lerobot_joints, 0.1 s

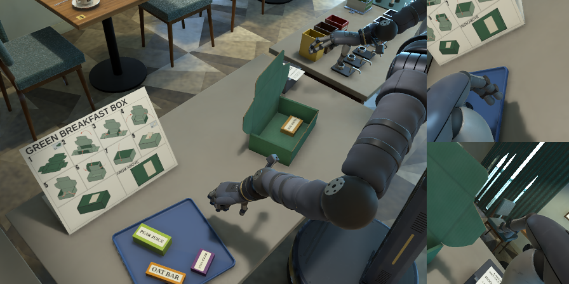R joints -5 80 -42 134 -35 -28 95, 405 -232 229, 43 20 -88, 79 38 48, 96, tips 16 -12 123, 24 105 124, 7 106 125, -10 40 66, -21 39 60. L joints -13 81 -35 109 9 -31 82, 381 439 91, 0 -1 -100, -99 -16 0, 63, tips 15 -8 124, 24 -86 125, 6 -86 125, -10 -40 66, -22 -40 60. Torso joints 839. Base. Camera 37 1020 1071, 39 -57 -72, -82 -57 0
{"right_j1.pos": -5.4, "right_j2.pos": 80.3, "right_j3.pos": -41.6, "right_j4.pos": 133.7, "right_j5.pos": -35.1, "right_j6.pos": -28.4, "right_j7.pos": 94.9, "right_grip.pos": 100, "right_thumb_x.pos": 15.5, "right_thumb_y.pos": -11.8, "right_thumb_z.pos": 122.8, "right_index_x.pos": 23.8, "right_index_y.pos": 105.5, "right_index_z.pos": 124.4, "right_middle_x.pos": 6.6, "right_middle_y.pos": 106.1, "right_middle_z.pos": 125.3, "right_ring_x.pos": -9.7, "right_ring_y.pos": 40.3, "right_ring_z.pos": 66.1, "right_little_x.pos": -21.5, "right_little_y.pos": 38.8, "right_little_z.pos": 59.7, "left_j1.pos": -12.6, "left_j2.pos": 80.8, "left_j3.pos": -35.4, "left_j4.pos": 109.4, "left_j5.pos": 8.5, "left_j6.pos": -30.9, "left_j7.pos": 82.2, "left_grip.pos": 65, "left_thumb_x.pos": 14.7, "left_thumb_y.pos": -7.9, "left_thumb_z.pos": 124.2, "left_index_x.pos": 23.8, "left_index_y.pos": -85.6, "left_index_z.pos": 125.3, "left_middle_x.pos": 6.2, "left_middle_y.pos": -85.9, "left_middle_z.pos": 125.4, "left_ring_x.pos": -9.6, "left_ring_y.pos": -39.9, "left_ring_z.pos": 65.9, "left_little_x.pos": -21.7, "left_little_y.pos": -39.5, "left_little_z.pos": 59.6, "t1.pos": 838.6, "forward.pos": 0.0, "left.pos": 0.0, "turn_left.pos": 0.0}

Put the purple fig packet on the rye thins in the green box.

{"right_j1.pos": -5.4, "right_j2.pos": 80.2, "right_j3.pos": -41.7, "right_j4.pos": 133.7, "right_j5.pos": -35.1, "right_j6.pos": -28.4, "right_j7.pos": 94.8, "right_grip.pos": 100, "right_thumb_x.pos": 15.6, "right_thumb_y.pos": -11.9, "right_thumb_z.pos": 122.7, "right_index_x.pos": 23.7, "right_index_y.pos": 105.7, "right_index_z.pos": 124.4, "right_middle_x.pos": 6.5, "right_middle_y.pos": 106.1, "right_middle_z.pos": 125.2, "right_ring_x.pos": -9.8, "right_ring_y.pos": 39.7, "right_ring_z.pos": 65.9, "right_little_x.pos": -21.3, "right_little_y.pos": 38.8, "right_little_z.pos": 59.8, "left_j1.pos": -16.1, "left_j2.pos": 84.6, "left_j3.pos": -34.2, "left_j4.pos": 102.5, "left_j5.pos": 7.0, "left_j6.pos": -21.6, "left_j7.pos": 86.8, "left_grip.pos": 66, "left_thumb_x.pos": 14.6, "left_thumb_y.pos": -7.7, "left_thumb_z.pos": 124.2, "left_index_x.pos": 23.8, "left_index_y.pos": -86.3, "left_index_z.pos": 125.3, "left_middle_x.pos": 6.3, "left_middle_y.pos": -85.5, "left_middle_z.pos": 125.4, "left_ring_x.pos": -9.6, "left_ring_y.pos": -39.8, "left_ring_z.pos": 65.9, "left_little_x.pos": -21.3, "left_little_y.pos": -39.6, "left_little_z.pos": 58.9, "t1.pos": 838.6, "forward.pos": 0.2, "left.pos": 0.0, "turn_left.pos": 0.0}
